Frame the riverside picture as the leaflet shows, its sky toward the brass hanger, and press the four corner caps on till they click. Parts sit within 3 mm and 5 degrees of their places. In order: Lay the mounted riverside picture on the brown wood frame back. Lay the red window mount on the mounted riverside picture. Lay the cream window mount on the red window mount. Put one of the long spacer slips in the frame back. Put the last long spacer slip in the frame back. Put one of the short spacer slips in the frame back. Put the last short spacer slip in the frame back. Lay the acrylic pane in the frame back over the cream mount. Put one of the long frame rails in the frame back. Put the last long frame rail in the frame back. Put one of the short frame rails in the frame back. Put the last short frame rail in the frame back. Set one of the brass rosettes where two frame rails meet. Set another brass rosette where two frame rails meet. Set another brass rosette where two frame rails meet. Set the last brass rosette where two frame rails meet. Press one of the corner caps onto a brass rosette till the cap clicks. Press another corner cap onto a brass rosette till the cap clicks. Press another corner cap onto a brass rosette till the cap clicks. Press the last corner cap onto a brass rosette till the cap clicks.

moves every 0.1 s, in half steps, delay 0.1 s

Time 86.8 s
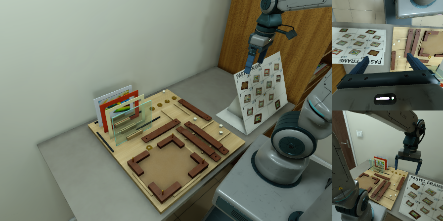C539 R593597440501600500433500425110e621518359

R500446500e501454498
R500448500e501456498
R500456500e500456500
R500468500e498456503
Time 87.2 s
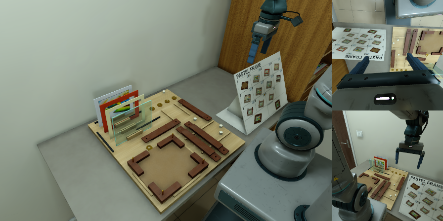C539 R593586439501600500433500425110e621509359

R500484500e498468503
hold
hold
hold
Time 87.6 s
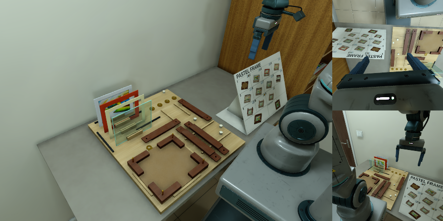C539 R593584439501600499434500425110e621503360

hold
hold
R487502501500504500460
R470508502500510500460
R440516504500520500460
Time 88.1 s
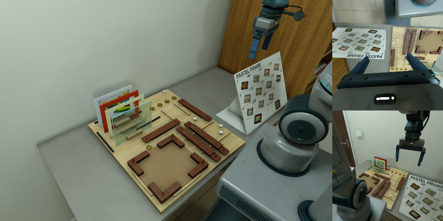C539 R591584440501600500432500427089e619502360

R413524506500528500471
R389530506500536500500
R374536507500540500500
R368538505500542500500
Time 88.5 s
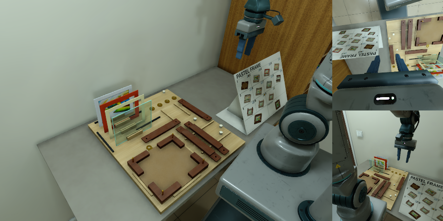C539 R576588441501600500421501439045e611501365

R367536507501544503500
R367536507501544503500
R367536507501544503500
R366538508500544500500
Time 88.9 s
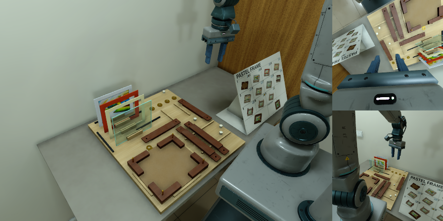C539 R550595442501600500406501466045e594502374

R367536507500544500500
R367536507502544501500
R367536507501544503500
R367536507501544503500
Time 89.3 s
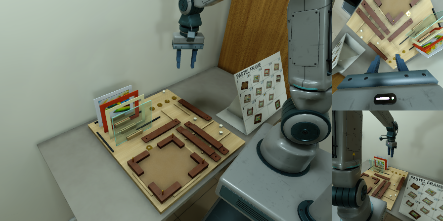C539 R523603443501600500400501496045e573508382

R368538509501544503500e395558518
R369536508502544501500
R369536508502544501500
R367536507500542500500
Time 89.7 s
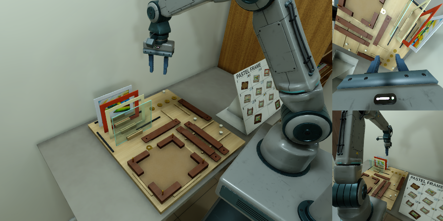C539 R493611445501600500405501531045e548523386

R369538508499542502500
R372546510501544503500
R380554508501544503500
R396562506502540501500
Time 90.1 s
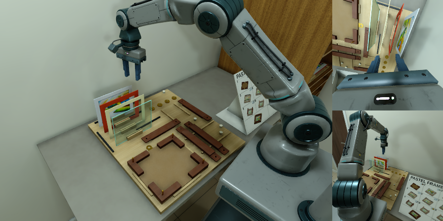C539 R467620446501600500419501558045e530544392

R416562505502534501500
R443548506502526501500
R466530504499516502500
R485512505
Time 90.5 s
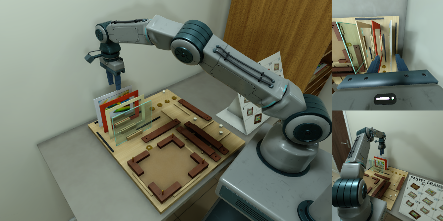C539 R452631447501600500432501573045e522559395

R494504501
R500500500502500501500
hold
hold
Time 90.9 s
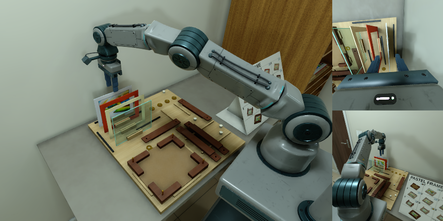C539 R450633447500600500434500575045e521562397

hold
R501506503
R501516503
R501530506500502500500
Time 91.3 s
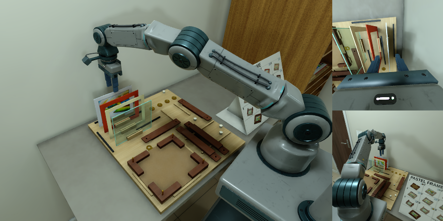C539 R450633447500600500434500575045e521562397

R503540507
R503536507500502500500
R502524504
hold
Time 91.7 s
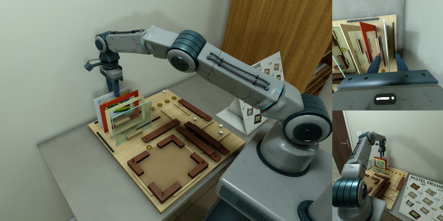C539 R451640448500600500435500576045e521565397

R500504500
hold
hold
hold
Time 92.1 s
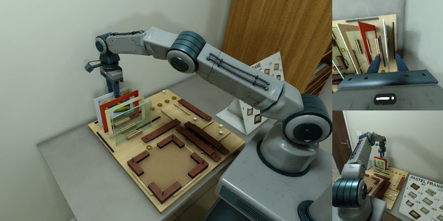C539 R451641448500600500435500576045e520565397

R500498500500500500460
R500500500500500500460
R500500500500500500467
hold
R500492500
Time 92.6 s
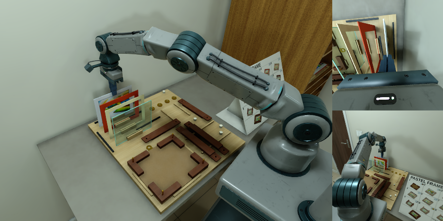C539 R451641448500600500435500576001e520565397

R500478500
R503450499
R504422498
R507396493502500501500
